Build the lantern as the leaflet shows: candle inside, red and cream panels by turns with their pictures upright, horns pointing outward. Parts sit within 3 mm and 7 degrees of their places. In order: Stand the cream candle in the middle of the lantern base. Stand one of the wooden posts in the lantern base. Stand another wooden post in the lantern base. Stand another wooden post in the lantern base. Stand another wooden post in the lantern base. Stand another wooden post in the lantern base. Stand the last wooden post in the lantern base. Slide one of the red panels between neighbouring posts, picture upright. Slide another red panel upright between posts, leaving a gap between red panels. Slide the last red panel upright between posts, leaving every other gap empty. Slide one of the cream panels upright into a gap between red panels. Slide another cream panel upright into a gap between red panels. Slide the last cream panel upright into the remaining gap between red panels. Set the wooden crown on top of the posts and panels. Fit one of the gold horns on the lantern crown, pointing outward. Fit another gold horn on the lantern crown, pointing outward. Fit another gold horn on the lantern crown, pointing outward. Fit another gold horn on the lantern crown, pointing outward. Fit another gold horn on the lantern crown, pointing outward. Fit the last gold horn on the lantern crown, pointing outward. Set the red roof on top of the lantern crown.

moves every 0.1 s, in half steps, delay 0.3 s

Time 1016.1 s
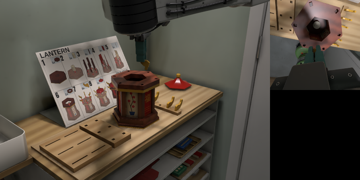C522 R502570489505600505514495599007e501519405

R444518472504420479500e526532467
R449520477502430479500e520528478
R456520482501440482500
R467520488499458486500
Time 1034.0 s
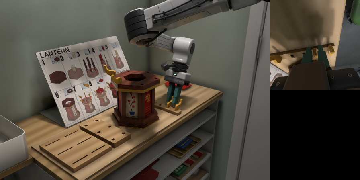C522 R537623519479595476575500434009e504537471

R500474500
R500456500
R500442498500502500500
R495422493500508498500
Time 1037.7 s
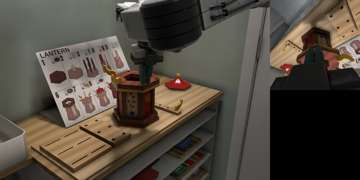C522 R507584474493598520406500467007e516519381

R500502500500500500511
hold
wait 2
R502500500
hold
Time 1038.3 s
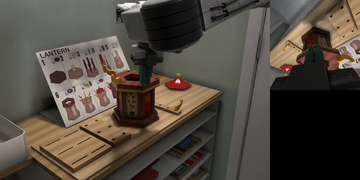C522 R507584474493598520405500467009e516519380

hold
hold
R501480496
R501462494
R504448499498494500500
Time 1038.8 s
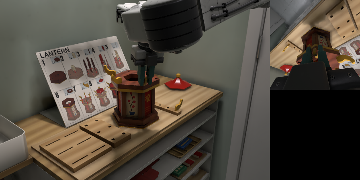C522 R507584474493598520406500467018e516519380

R506444511498486498506
R507458539495464497500e459500554
R510480567493440495500e436514597
R514498585491428496500
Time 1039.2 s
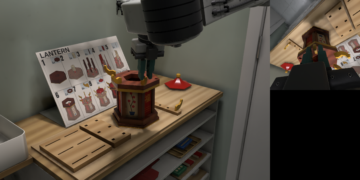C522 R508576474493598519407500464018e515513381

R514508589491422498500
R515516591492420499500
R514522589494420501500
R512528589495422505500
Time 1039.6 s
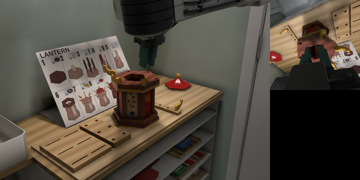C522 R510572488490599510431500428024e500516405

R514534589495422507500
R514538587496422509500e499516630
R514544585496424511500e505500625
R514550585499426514500e512496622
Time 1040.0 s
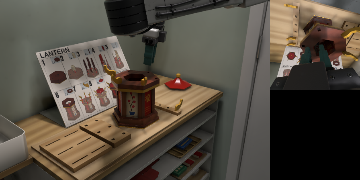C522 R512577508486599497483495402024e495523434

R513558583499428516500e525516615
R512568579499432516500
R511580571501438516500
R508582553501454514500
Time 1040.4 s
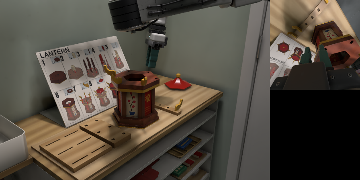C522 R514588526482597485538493408024e497524461

R506578533502470510500
R503562518501484506500
R501542508503494504500
R500520502502498502500
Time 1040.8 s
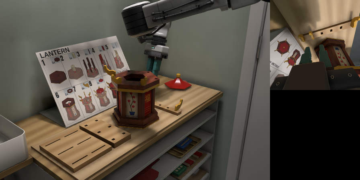C522 R516604540480595476572498431024e506535477

hold
R498500500
hold
R500502498
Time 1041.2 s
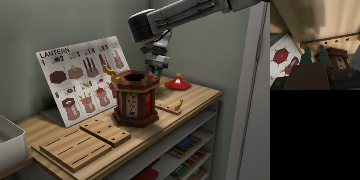C522 R517612542479595476576500435024e508538478

R497512496
R495526495
R492534491e503510495
R492538489e503510495
R492534491
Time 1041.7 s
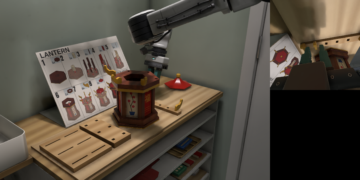C522 R516614541479595476576500435024e508539477

R495526495500500500476
R497514496
R500506498
hold
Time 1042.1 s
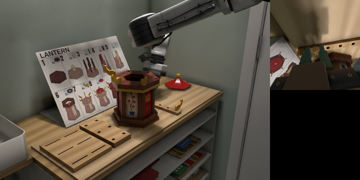C522 R514622539479595476576500435024e509542476

hold
hold
hold
hold
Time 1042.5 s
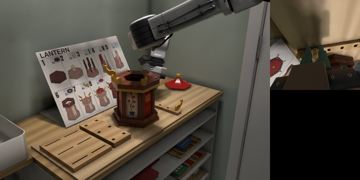C522 R514623539479595476576500435012e509542476

R500496500
R500484500
R500468500
R500452498
R498438498500498500500
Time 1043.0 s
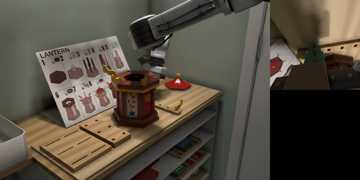C522 R514623539479595476576500435007e509542476

R493418497502492500500
R488402492504486499500e472456483
R477392484506474499500e467442476
R467392478508460497500e464426468
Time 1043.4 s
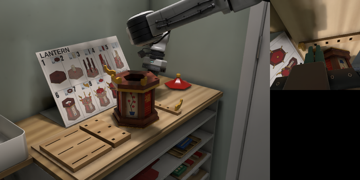C522 R514612539479595476576501436007e505536474

R456402471508444497500e464422460
R447418467509434496500e471444450
R442440462508428497500e478466445
R442458460506428497500e482470444
